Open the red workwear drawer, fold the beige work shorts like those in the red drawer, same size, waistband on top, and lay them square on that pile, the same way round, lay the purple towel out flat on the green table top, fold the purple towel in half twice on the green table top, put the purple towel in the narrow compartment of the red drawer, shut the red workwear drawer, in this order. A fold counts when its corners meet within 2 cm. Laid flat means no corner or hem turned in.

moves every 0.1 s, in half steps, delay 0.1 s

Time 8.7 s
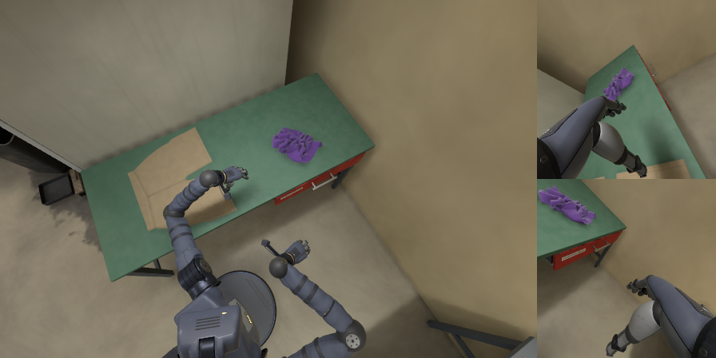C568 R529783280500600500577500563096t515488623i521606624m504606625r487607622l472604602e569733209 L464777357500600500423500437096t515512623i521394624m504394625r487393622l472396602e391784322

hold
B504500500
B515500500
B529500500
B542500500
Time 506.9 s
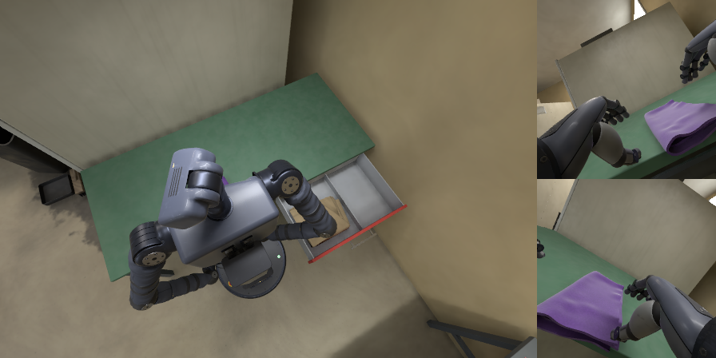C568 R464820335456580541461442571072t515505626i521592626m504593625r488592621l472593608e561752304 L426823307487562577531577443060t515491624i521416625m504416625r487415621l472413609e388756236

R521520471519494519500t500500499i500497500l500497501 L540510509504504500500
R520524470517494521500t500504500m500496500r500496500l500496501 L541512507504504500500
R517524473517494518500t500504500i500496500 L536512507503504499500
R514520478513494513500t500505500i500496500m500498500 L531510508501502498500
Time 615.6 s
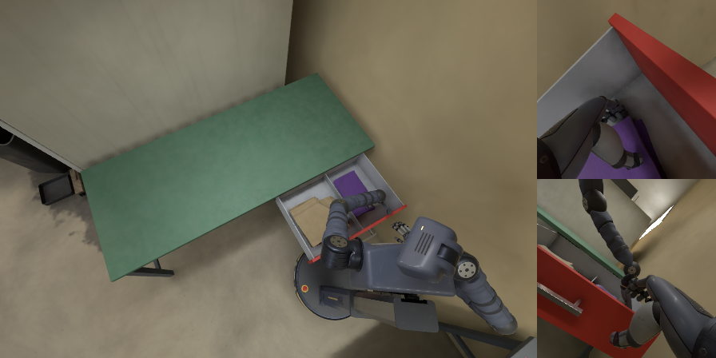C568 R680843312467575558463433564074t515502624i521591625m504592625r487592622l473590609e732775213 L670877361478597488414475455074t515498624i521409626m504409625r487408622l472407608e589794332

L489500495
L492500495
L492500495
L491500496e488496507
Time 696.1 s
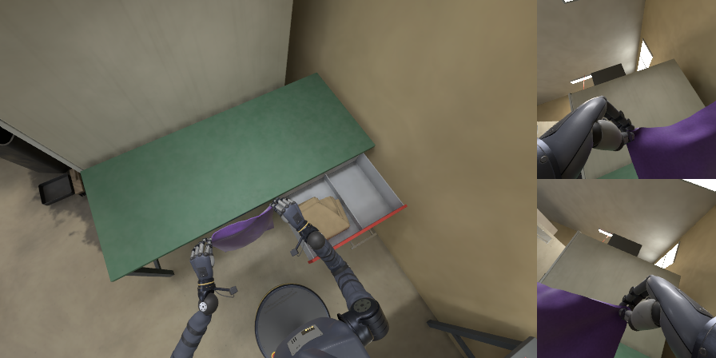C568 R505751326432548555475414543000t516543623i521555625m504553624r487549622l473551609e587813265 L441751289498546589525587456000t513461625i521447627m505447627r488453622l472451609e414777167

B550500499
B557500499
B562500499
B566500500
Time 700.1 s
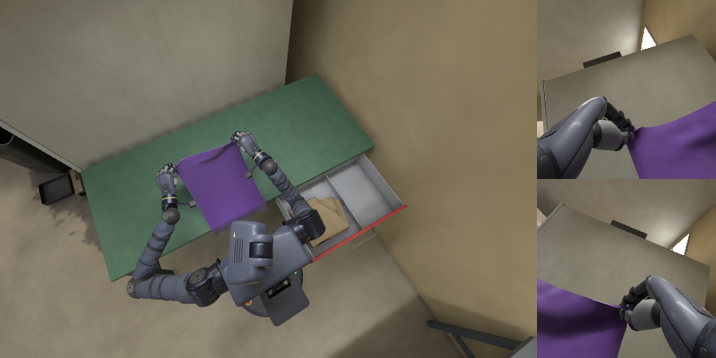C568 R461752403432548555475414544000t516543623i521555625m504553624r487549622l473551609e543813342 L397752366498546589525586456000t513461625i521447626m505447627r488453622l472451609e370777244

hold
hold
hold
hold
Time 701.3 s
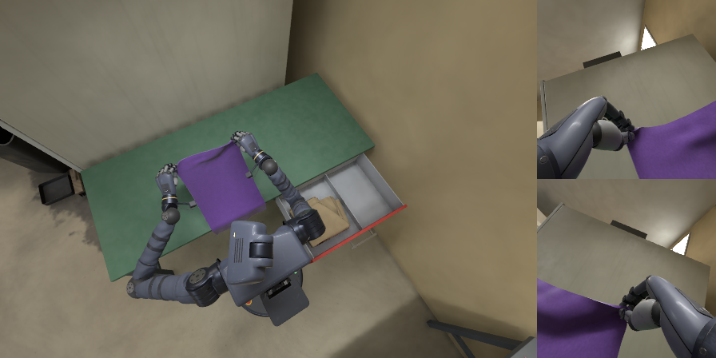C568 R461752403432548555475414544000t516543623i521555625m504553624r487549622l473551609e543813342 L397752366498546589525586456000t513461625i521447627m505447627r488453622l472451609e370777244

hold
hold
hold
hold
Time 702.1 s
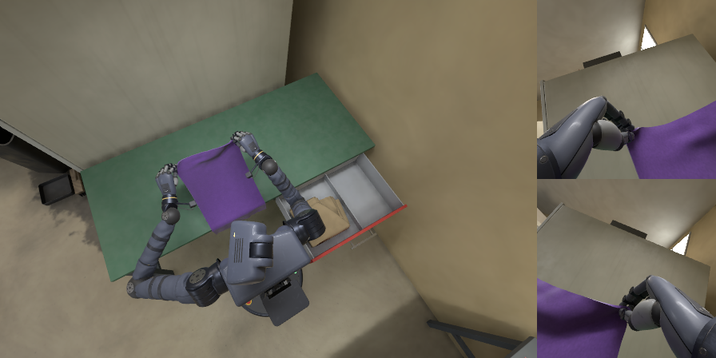C568 R461752404432548555475414544000t516543623i521555625m504553624r487549622l473551609e543813342 L396752366498546589525586456000t513461625i521447626m505447627r488453622l472451609e370777244

R494502513 L492502512
R491502518 L488502518
R488504526 L484504525
R485506531 L482504529
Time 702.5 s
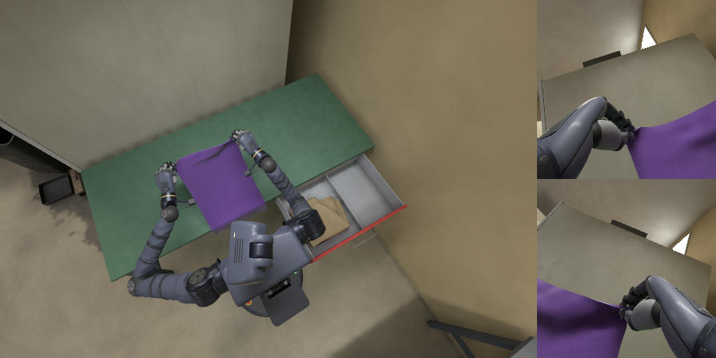C568 R459752407432548555475414544000t516543623i521555625m504553624r487549622l473551609e542812343 L394752370498546589525586456000t513461625i521447626m505447627r488453622l472451609e371778247

R484506532500502500500 L480504530
R484504532 L479504532
R485504531 L479506532
R485504531 L480506530
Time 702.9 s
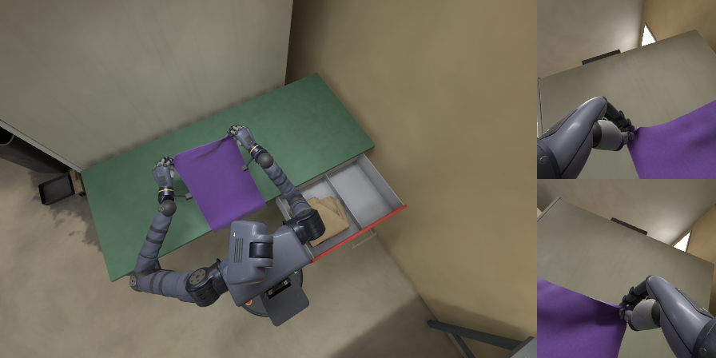C568 R455753414432548555475414544000t516543623i521555625m504553624r487549622l473551609e540810346 L390753377498546589525586456000t513461625i521447626m505447627r488453622l472451609e371779252

R485504533502502501500 L480504530
R487504532 L480504530
R488504526 L483504527
R490502520 L487504520
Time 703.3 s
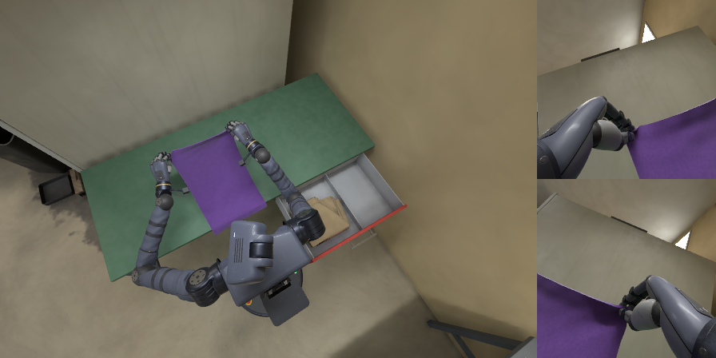C568 R452755421432548556475413544000t516543623i521555625m504553624r487549622l473551609e537808349 L386754384498546589525586456000t513461625i521447626m505447627r488453622l472451609e372779256

R493500515 L492502512
R496500507 L496500507
R499500502
R500500500 L500498500
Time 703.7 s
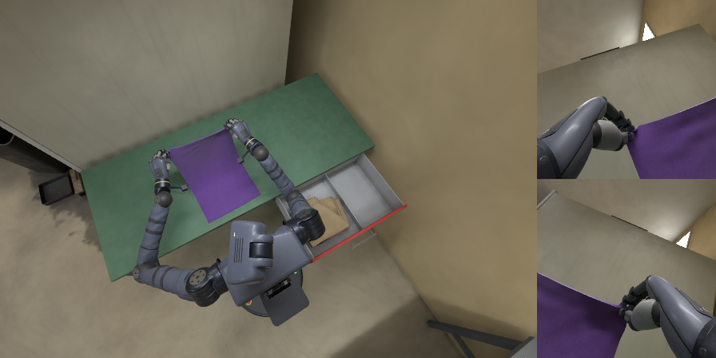C568 R451755423432547556475413544000t516543623i521555626m504553624r487549622l473551609e537807350 L384755386498546589525586456000t513461625i521447626m505447627r488453622l472451609e372779258

hold
hold
hold
hold
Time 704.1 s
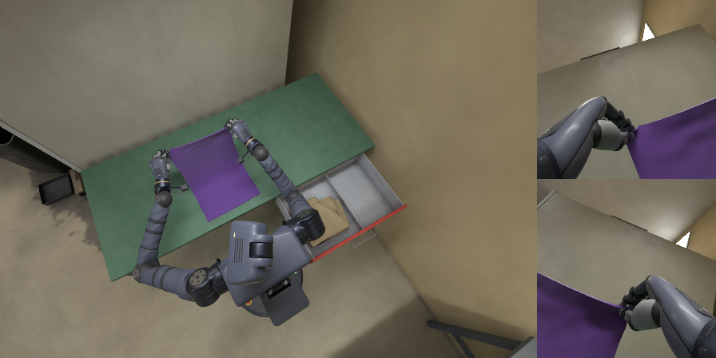C568 R451755423432547556476413544000t516543623i521555626m504553624r487549622l473551609e537807350 L385755385498546589525586456000t513461625i521447627m505447627r488453622l472451609e372779258

hold
hold
hold
hold
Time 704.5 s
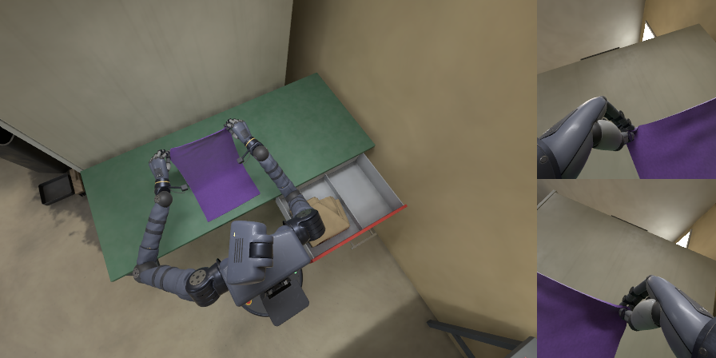C568 R451755423432547556476413544000t516543623i521555626m504553624r487549622l473551609e537807350 L385755385498546589525586456000t513461625i521447626m505447627r488453622l472451609e372779258

hold
hold
hold
hold
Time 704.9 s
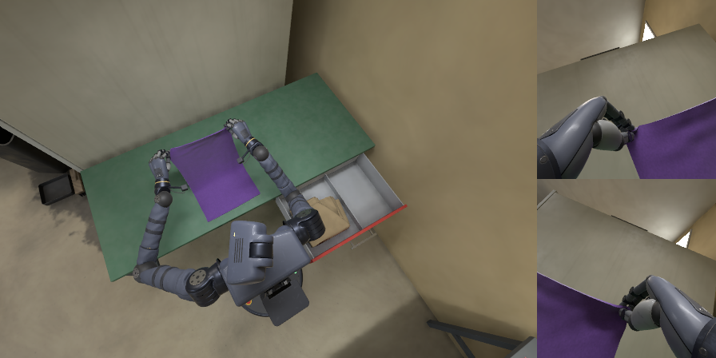C568 R451755423432547556476413544000t516543623i521555626m504553624r487549622l473551609e537807350 L385755385498546589525586456000t513461625i521447626m505447627r488453622l472451609e372779258

hold
hold
hold
R500502500 L500502500e498498499
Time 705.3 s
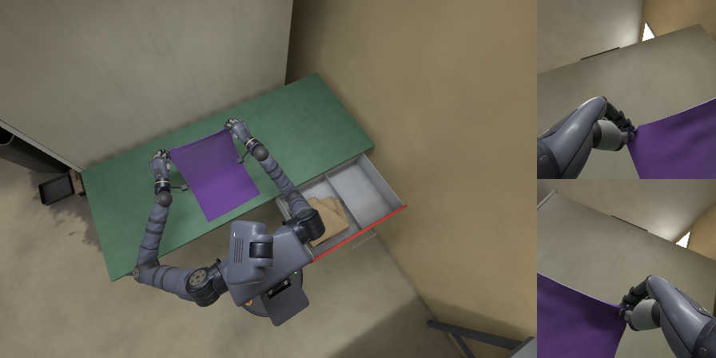C568 R451755423432547556476413544000t516543623i521555626m504553624r487549622l473551609e537807350 L385755385498546589525586456000t513461625i521447626m505447627r488453622l472451609e372779258

R499506502 L500506500e499500497
R498514506498498499500 L499512497500498500500e502506497
R497522508497496498500 L499520497498496499500
R497530508497496498500 L502526497497496498500
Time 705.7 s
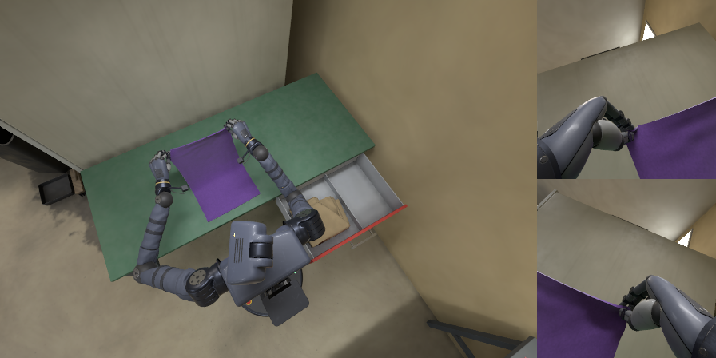C568 R451758424432549555474414544000t516543623i521555626m504553624r487549622l473551609e538807350 L384757385497546589525586456000t513461625i521447626m505447627r488453622l472451609e373780257

R500536507497496498500 L503532495497496498500
R501540503497496498500 L502534494497496498500
R503538499 L502536494497498498500
R503538495498498499500 L503534492497498498500
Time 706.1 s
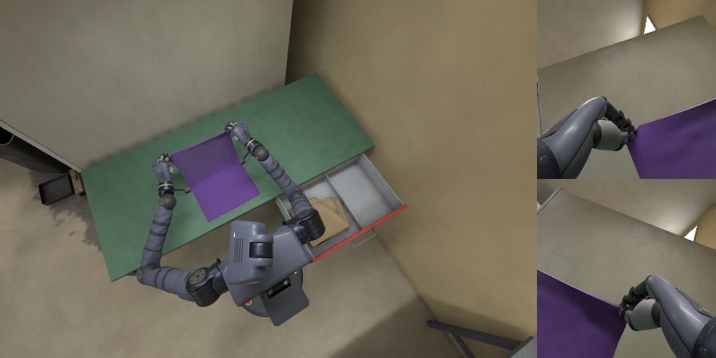C568 R451766425431551552472415545000t516543623i521555626m504553624r487549622l473551609e542809348 L385765384496548587528585455000t513461625i521447626m505447627r488453622l472451609e375784256

R505540492497500498500 L504534491
R508538488497500498500 L507534490498500499500
R509536487497500498500 L509534487497500498500
R511534483 L511532483
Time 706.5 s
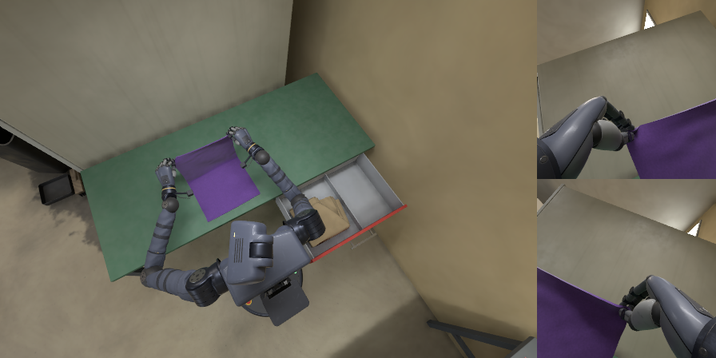C568 R452774422432553551471417547000t516543623i521555626m504553624r487549622l473551609e545811344 L386772382496550586529583453000t513461625i521447626m505447627r488453622l472451609e377789253

R513530480498500499500 L513530480498500499500
R516526475 L515526477498500499500
R518522471497500498500 L516522472498500499500e503506473
R520518470 L520520470498500499500
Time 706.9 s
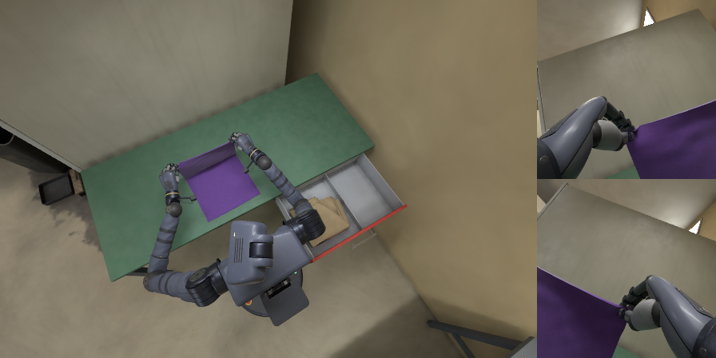C568 R455780417433554550470418549000t516543623i521555626m504553624r487549622l473551609e549815338 L389778377496551586530582452000t513461625i521447626m505447627r488453622l472451609e379792248

R520516470 L520520470498500499500
R520516470498500499500 L520520470497500498500
R520516470 L520518470
R518518471498500499500 L518518469498500499500
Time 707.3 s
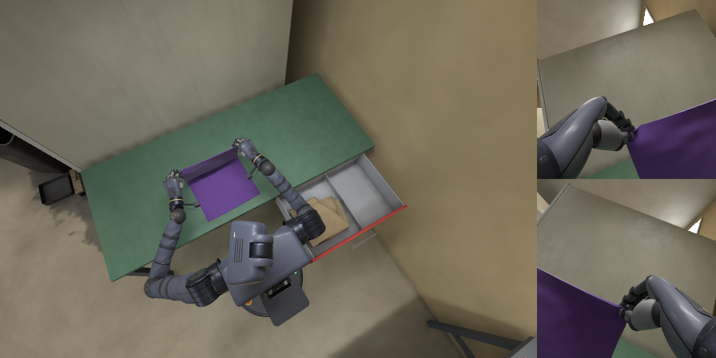C568 R459784411433555550469419549000t516543623i521555626m504553624r487549622l473551609e553817331 L393782370497553585531581451000t513461625i521447626m505447627r488453622l472451609e381794242

R518518471498500499500 L518520469498500499500
R518518471497500498500 L518520471
R518518471 L518520471498500499500
R517520473498498499500 L518522471497500498500
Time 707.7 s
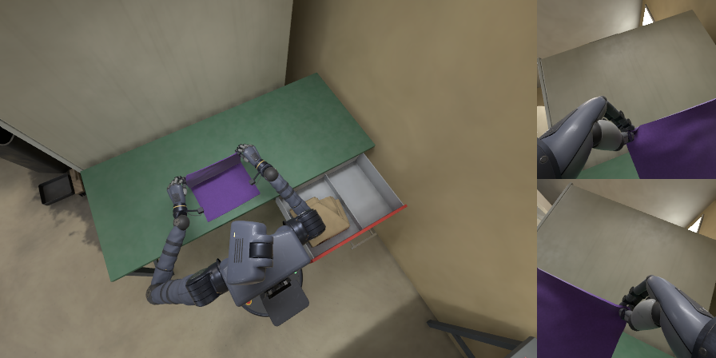C568 R463788405434557549469420551000t516543623i521555626m504553624r487549622l473551609e557819325 L397787364497554584532580450000t513461625i521447626m505447627r488453622l472451609e384796235

R516520472498498499500 L520522470
R516518472497500498500 L517520470498500499500e507500471
R517518473 L517520470498500499500e507498471
R517518473498500499500 L518520471497500498500e511502472
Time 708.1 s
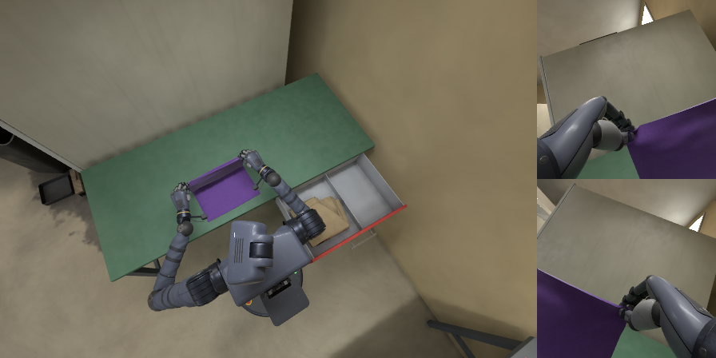C568 R467792399434558548468421552000t516543623i521555626m504553624r487549622l473551609e562819318 L401791357498555583532579448000t513461625i521447626m505447627r488453622l472451609e385797229

R516520475498500499500 L520522470e514506471
R516518475497500498500 L520520470497500501500e514506471
R516520475 L518520471497500501500e515504469
R516518475 L518520471497500498500e517502470
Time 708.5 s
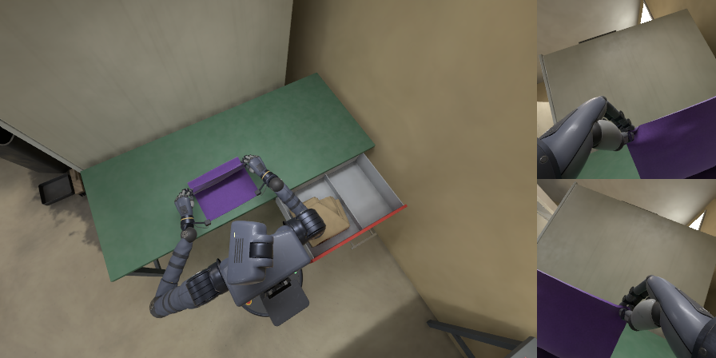C568 R470796393435560547467422553000t516543623i521555626m504553624r487549622l473551609e566820311 L405796351498557582533578447000t513461625i521447626m505447627r488453622l472451609e389798223

R516518475498500499500 L518522471e517504470
R514516478497500498500 L516518475
R511512483 L512514482498500499500
R507508490 L508508488
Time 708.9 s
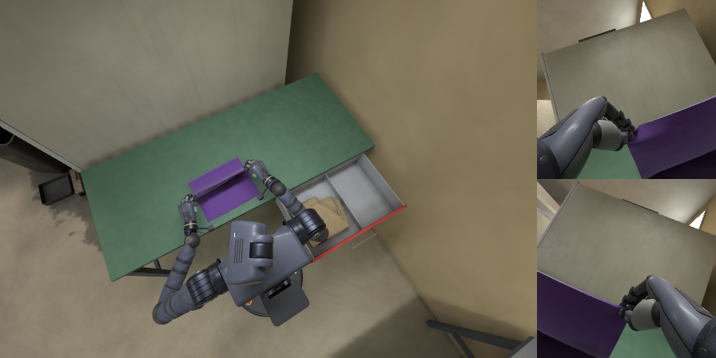C568 R473800388435561546466423555000t516543623i521555626m504553624r487549622l473551609e569819306 L409799346499558582534577446000t513461625i521447626m505447627r488453622l472451609e392799217

R503506495 L504506493
L502502497
hold
hold
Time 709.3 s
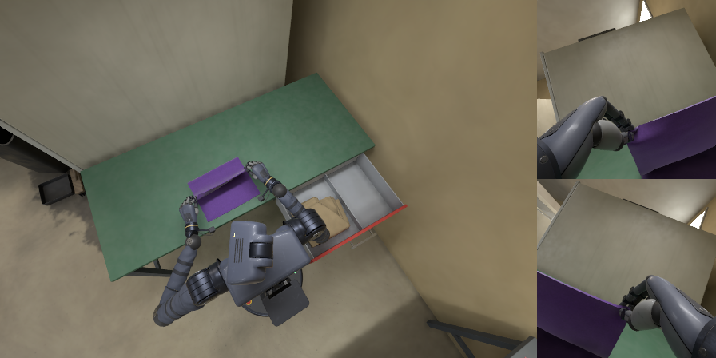C568 R474800388435561546466423555000t516543623i521555626m504553624r487549622l473551609e570819305 L409800345499558581534577446000t513461625i521447626m505447627r488453622l472451609e393799216

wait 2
R502500497 L501502498
R503504495 L502504494
R505508492 L504508491498500499500
R508512488498500499500 L508514488
R510518485 L510518485
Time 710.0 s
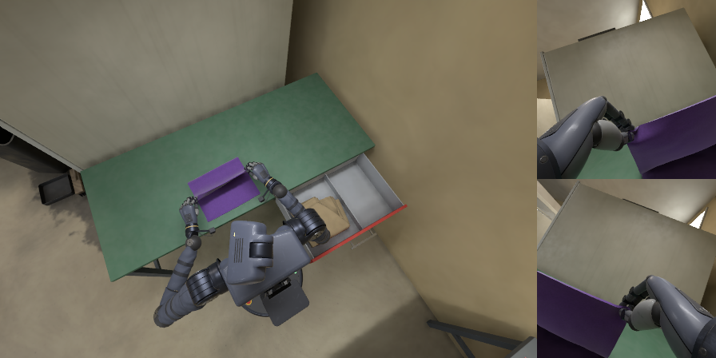C568 R474802386435561546466423555000t516543623i521555626m504553624r487549622l473551609e571818302 L410802343499559581534576445000t513461625i521447626m505447627r488453622l472451609e394799214

R512522482498500499500 L509522482498500499500
R513524480498500499500 L510524480
R513524480498500499500 L512526482498500499500
R512526482 L512526482
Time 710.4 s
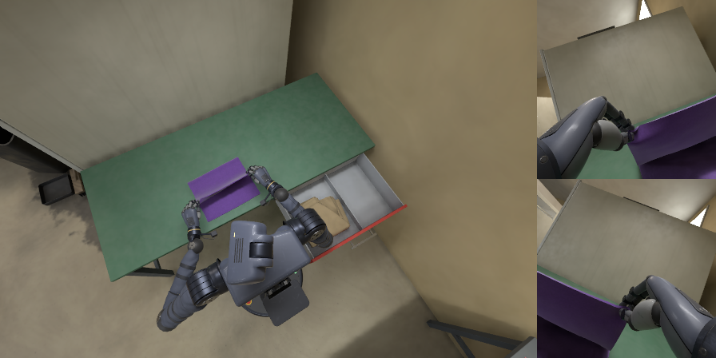C568 R477806382436562545465425556000t516543623i521555626m504553624r487549622l473551609e575817297 L412807340500559580535576444000t513461625i521447626m505447627r488453622l472451609e399801210

R512526482498500499500 L512526482498500499500
R512526482 L509526482e517500480
R510526480497500498500 L509526482498500499500e516500482
R509528482 L511526483497500498500e522504481
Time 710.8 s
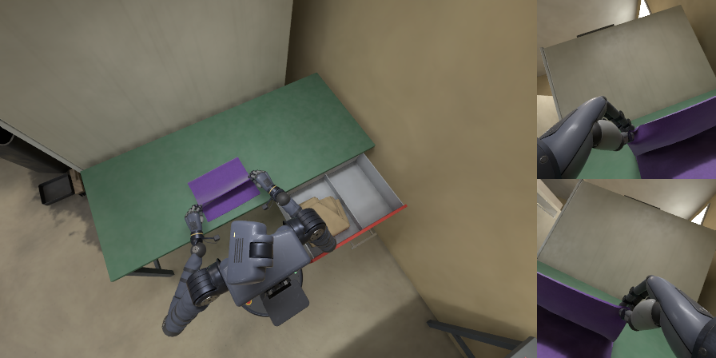C568 R479812378436563544465425557000t516543623i521555626m504553624r487549622l473551609e577815291 L414812336500560580535575444000t513461625i521447626m505447627r488453622l472451609e404801205

R511526483 L511528483e526506481
R511528483498500499500 L511528483498500499500e526504481
R511528483497500498500 L511528483498500499500e529504481
R510528485 L508528484497500498500e530504484
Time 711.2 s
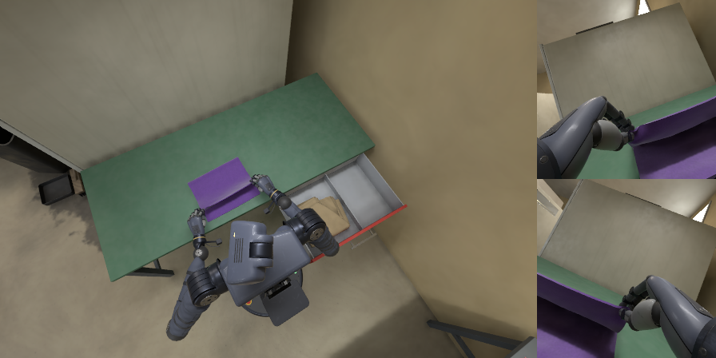C568 R481818374437565543464427558000t516543623i521555626m504553624r487549622l473551609e580813287 L417818332501561579536573442000t513461625i521447626m505447627r488453622l472451609e410803201

R510528485498498499500 L510528485e531504485
R510530485497498498500 L510528485498500499500e533506486
R511530486 L509530487498500499500e533506486
R509530487498500499500 L509530487497500498500e535506487
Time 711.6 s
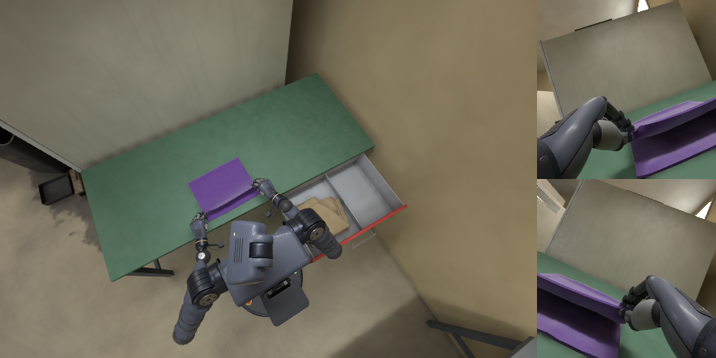C568 R484824371438566541463428559000t516543623i521555626m504553624r487549622l473551609e583811284 L419824329501563578537572441000t513461625i521447626m505447627r488453622l472451609e417804198

R508528488 L506530487e535506490
R507526490498500499500 L505526489
R505520492 L505520492
R503514495 L503514495
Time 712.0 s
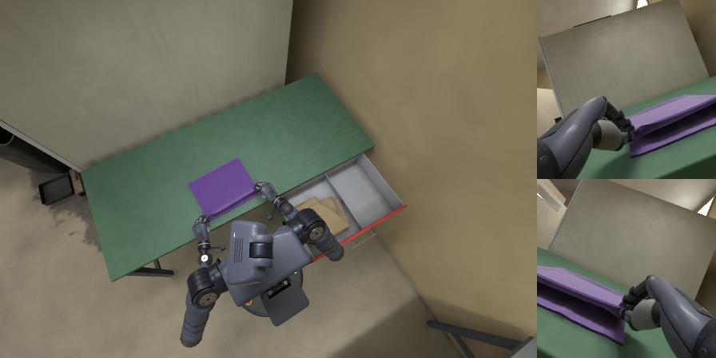C568 R485830369438567541463429560000t516543623i521556626m504553624r487549622l473551609e584810282 L420830326502564577537571440000t513461625i521447626m505447627r488453622l472451609e424805196

R502508497 L502508497
hold
L501502498498500499500
R500500500
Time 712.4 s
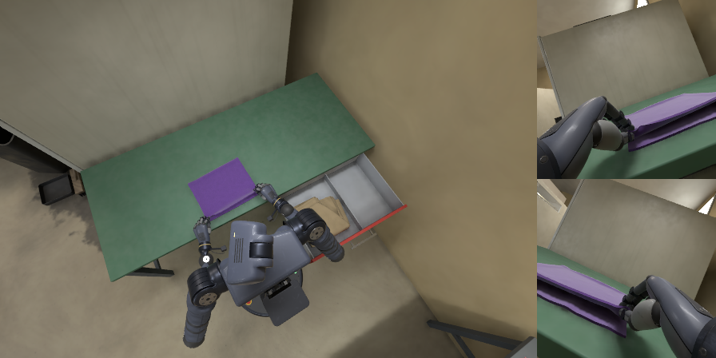C568 R486832368438567541462429560000t516543623i521556626m504553624r487549622l473551609e584810282 L421832326502564577537571440000t513461625i521447626m505447627r488453622l472451609e424805196

hold
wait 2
R500502500
R503504499 L500502500
R504506498 L500504500
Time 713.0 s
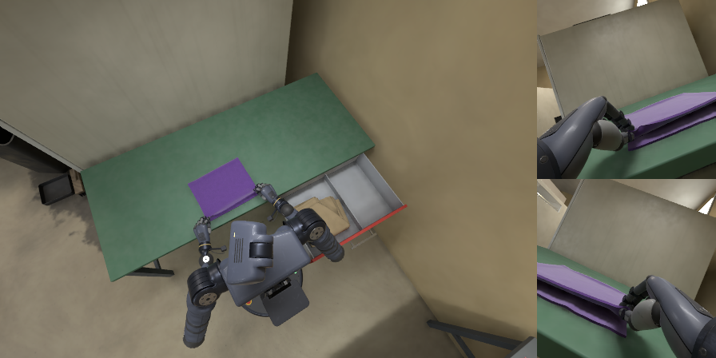C568 R486832368438567541463429560000t516543623i521556626m504553624r487549622l473551609e584810282 L421832326502564577538571440000t513461625i521447626m505447627r488453622l472451609e424805196

R504508498 L501506498
R505510496 L501508498
R505510496 L501508498
R505510496 L503508499
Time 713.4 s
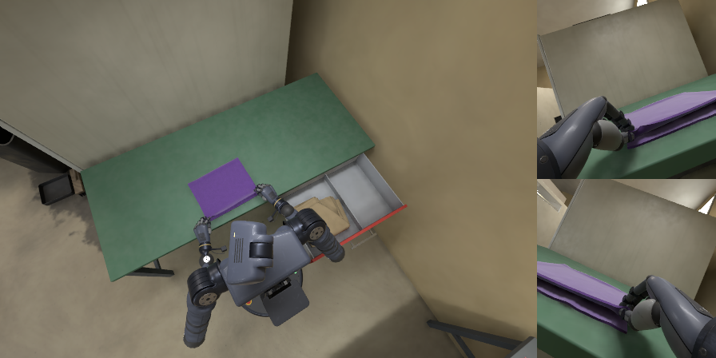C568 R486834367438567541462429560000t516543623i521556626m504553624r487549622l473551609e584810281 L421833326502564577538570440000t513461625i521447626m505447627r488453622l472451609e425805196

R502508497 L503506499
R502506497 L500504500
R501504498 L500504500
hold
